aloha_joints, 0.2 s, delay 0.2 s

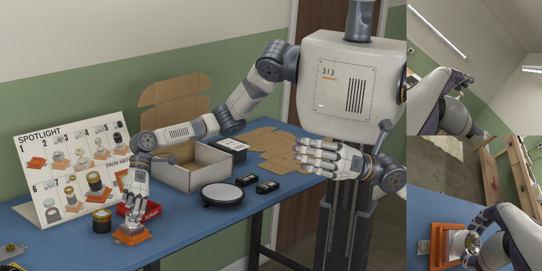R joints -29 32 37 94 74 -62 -82, 329 -547 77, 17 -22 -96, 78 62 0, 38, tips 15 19 125, 24 72 125, 6 72 125, -10 43 56, -22 42 51. L joints 30 27 -27 110 53 -13 64, 597 42 523, 22 -97 10, -89 -24 -39, 96, tips 15 12 123, 21 -106 124, 4 -106 125, -13 -107 122, -28 -104 102. Torso joints 893. Base. Camera 1896 445 1043, -84 -41 -35, -45 89 4
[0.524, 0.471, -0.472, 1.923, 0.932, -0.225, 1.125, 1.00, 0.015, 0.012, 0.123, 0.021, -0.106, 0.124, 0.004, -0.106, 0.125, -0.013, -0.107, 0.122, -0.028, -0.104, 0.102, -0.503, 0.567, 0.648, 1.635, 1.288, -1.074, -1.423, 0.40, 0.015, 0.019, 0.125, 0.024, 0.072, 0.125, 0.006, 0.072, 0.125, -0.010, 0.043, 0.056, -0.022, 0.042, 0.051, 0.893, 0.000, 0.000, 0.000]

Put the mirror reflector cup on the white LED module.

[0.523, 0.471, -0.472, 1.924, 0.932, -0.225, 1.125, 1.00, 0.015, 0.012, 0.123, 0.021, -0.106, 0.124, 0.004, -0.106, 0.125, -0.013, -0.107, 0.122, -0.028, -0.104, 0.102, -0.503, 0.563, 0.652, 1.633, 1.297, -1.073, -1.432, 0.59, 0.015, 0.007, 0.125, 0.024, 0.084, 0.126, 0.007, 0.085, 0.125, -0.010, 0.041, 0.059, -0.022, 0.042, 0.051, 0.893, 0.000, 0.000, 0.000]
